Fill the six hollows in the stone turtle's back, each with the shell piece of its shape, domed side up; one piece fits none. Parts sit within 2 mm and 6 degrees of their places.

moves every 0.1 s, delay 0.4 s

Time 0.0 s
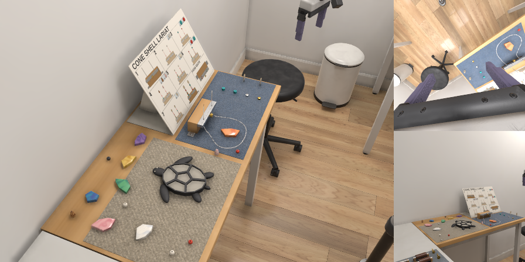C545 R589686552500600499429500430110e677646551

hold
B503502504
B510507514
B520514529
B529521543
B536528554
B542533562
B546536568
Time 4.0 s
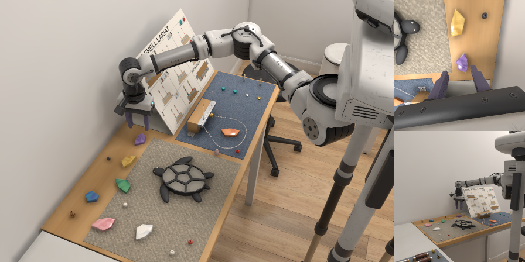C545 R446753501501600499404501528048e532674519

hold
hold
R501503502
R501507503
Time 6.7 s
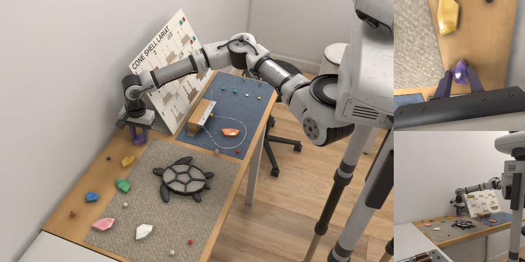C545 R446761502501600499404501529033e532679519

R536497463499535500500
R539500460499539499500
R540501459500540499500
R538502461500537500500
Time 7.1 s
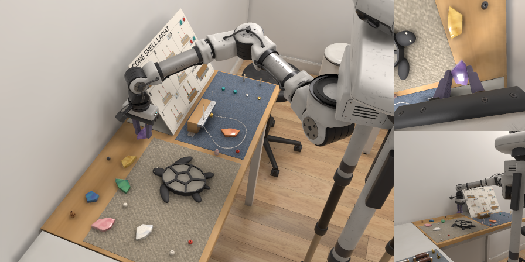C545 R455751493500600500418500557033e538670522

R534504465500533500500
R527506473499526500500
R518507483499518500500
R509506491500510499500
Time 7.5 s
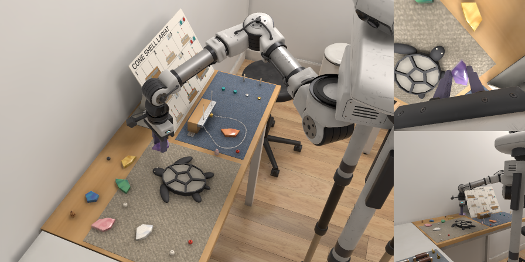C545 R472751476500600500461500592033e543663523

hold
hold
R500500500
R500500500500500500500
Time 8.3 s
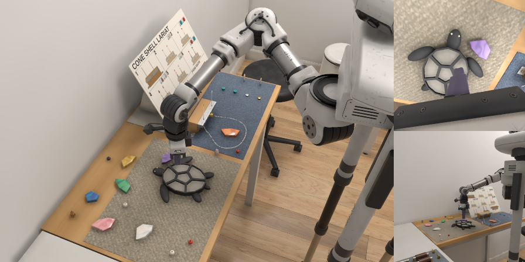C545 R481754467501600500489500599000e543662522

R497500508508470497540
R496500508510464496540
R495501509511461495539
R495502509511460495500
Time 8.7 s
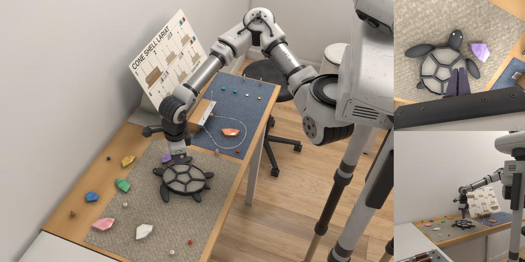C545 R480754469503600507465494593023e541661521

R495501510511460495500e491497493
R494501509511461496500e496507500
R494502508511461496500e498505501
R494502508511460496500e498495497
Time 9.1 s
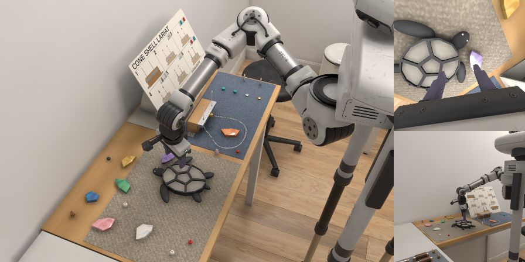C545 R478754473501598522423487563070e535658517

R495501508512460496500e502500501
R494501508511461496500e506505505
R494502507510463495500e507499504
R495502507510467496500e509501506
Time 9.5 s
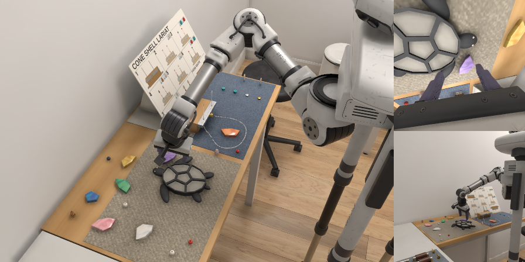C545 R475755477488592536401487499070e534658516

R496501505508474497500e510508508
R498501503505483498500e508504506
R499501502502491499500
R499501500501496500500
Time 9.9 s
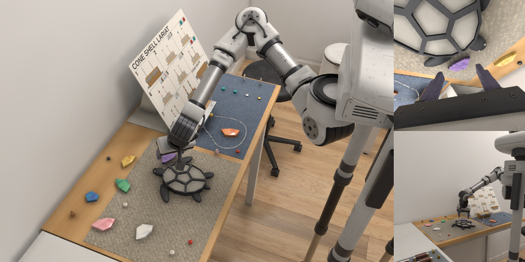C545 R473756480473588539415497448070e537659518

R500501500
hold
hold
hold
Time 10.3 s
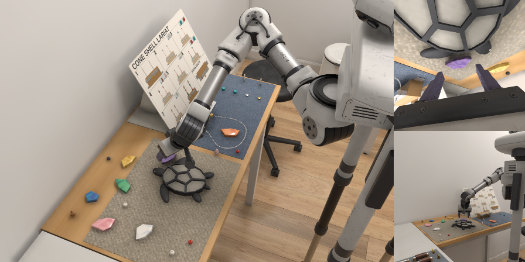C545 R473756480469587538422500437070e539660520

R499503500
R499507501
R499512501
R499515501
R499513501
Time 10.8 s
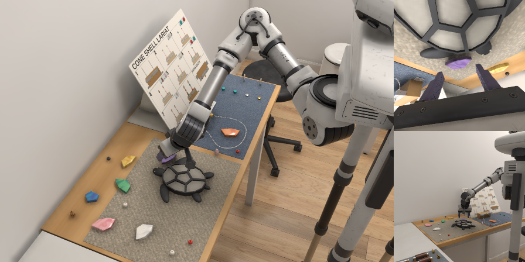C545 R473757480469587538422500437070e539660520

R500509500
hold
hold
hold
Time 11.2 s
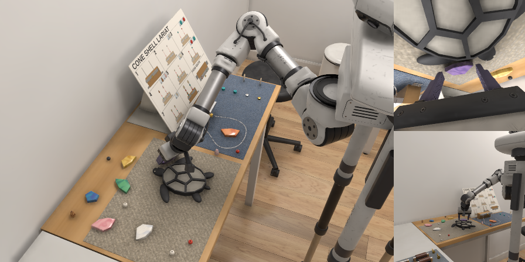C545 R472762481469587538422500438070e537664520

R500500500500500500460
R500500500500500500460
R500500500500500500460
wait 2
R500500500500500500460
R500500500500500500490
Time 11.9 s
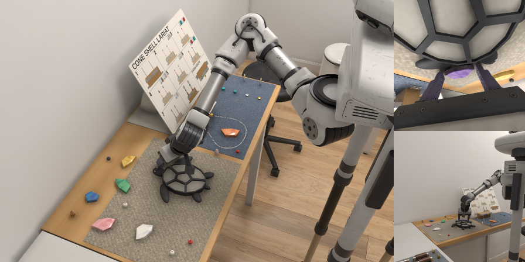C545 R472763481469587538422500437070e537665520

R500500500500500500490
R500496500500500500490
R500490500
R500479500
R500469500e512483502
R501469498499500499500e514494506
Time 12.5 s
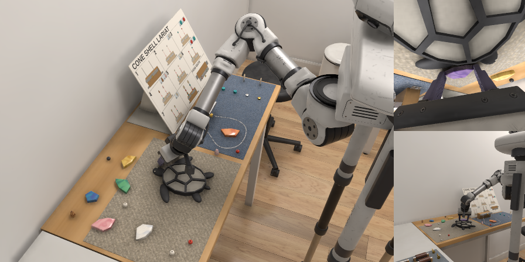C545 R472762481469587538422500438061e537664520

R501478494496499496500e512502507
R501489485492498492500e504506504
R502497474486497488500e498508501
R503501464481496484500e493512500
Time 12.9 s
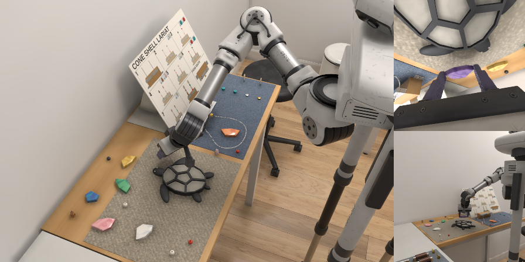C545 R473751480470588537422500437061e541659521

R503502458478495481500e487521499
R504502454476495480500
R504502453475495479500
R504501453474494479500
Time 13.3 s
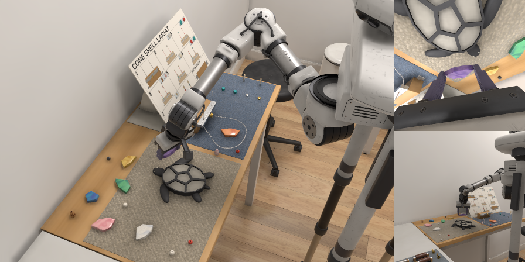C545 R474749468487598515425500433061e541663522

R505501453474494479500
R505502452475495479500
R505502452475495479500
R504502453475495480500
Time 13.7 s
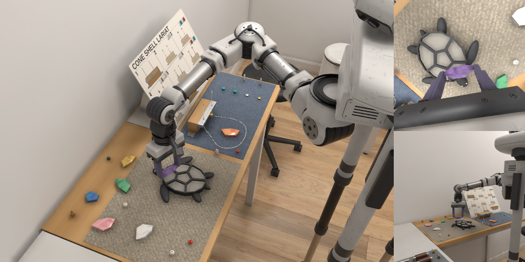C545 R475749450514597482430497429061e533676520

R504502455476495480500
R504504461479495483500
R504509469484496486500
R503512479489498491500
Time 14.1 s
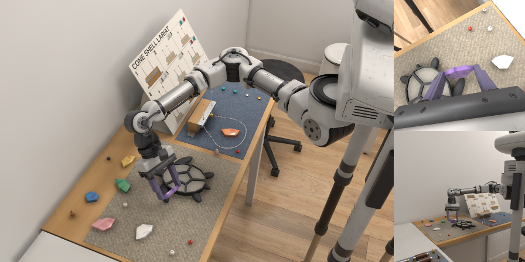C545 R477750427547572448434490426061e523695512

R501515489494499495500
R500514496
R500511499
R500506500
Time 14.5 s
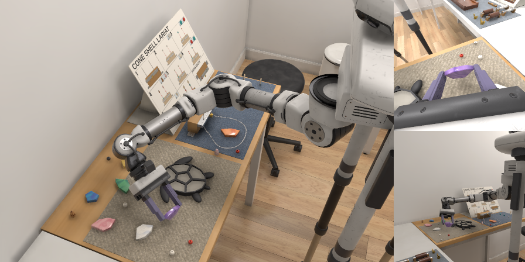C545 R478754415561550438436485425061e517710502

hold
hold
hold
hold
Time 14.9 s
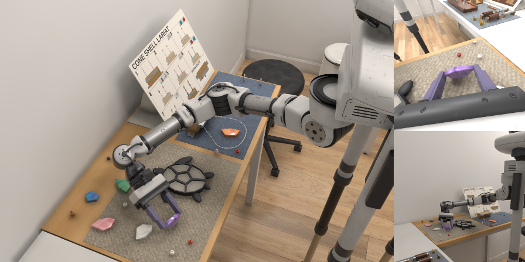C545 R478758415561548438436485425061e516713500

R500502500
R500503500
R500503500
R500503500
R500503500
hold
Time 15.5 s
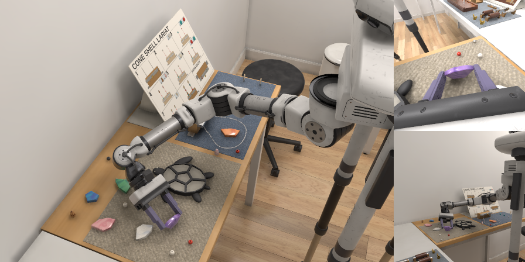C545 R478758415561549438436485425061e516714500

R500501500
R500501500
hold
R500500500
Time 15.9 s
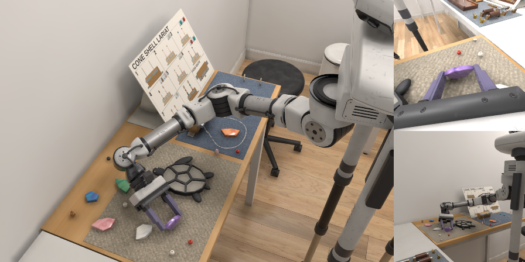C545 R478760415561549438436485425061e516714500

hold
hold
hold
hold
hold
R500500500500500500519
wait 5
R500499500
